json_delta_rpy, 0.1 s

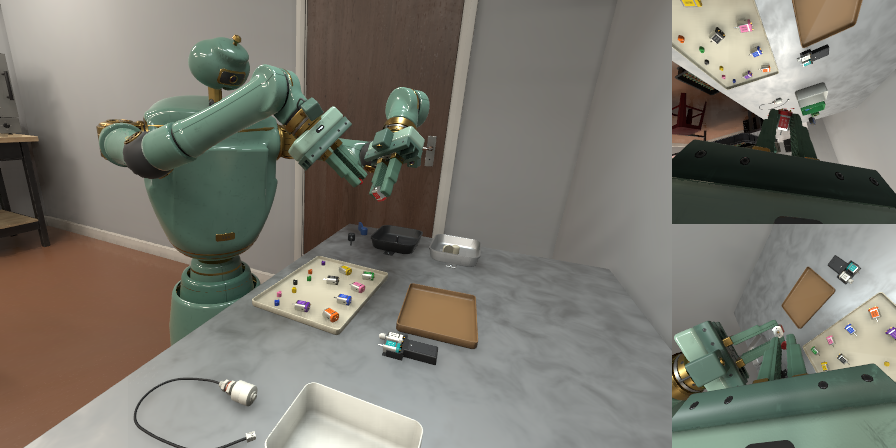R 689 120 251, 43 59 -68, 16 -79 -59, 9. L 706 165 226, 39 -56 -73, 92 16 36, 19. Camera 1206 -244 358, -81 51 -30, 52 85 4

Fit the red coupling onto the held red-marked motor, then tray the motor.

{"right": {"position": {"x": -0.4, "y": 0.5, "z": 0.2}, "rotation": {"roll": 0.3, "pitch": 0.0, "yaw": -0.3}, "grip": 0.00}, "left": {"grip": 0.00}}
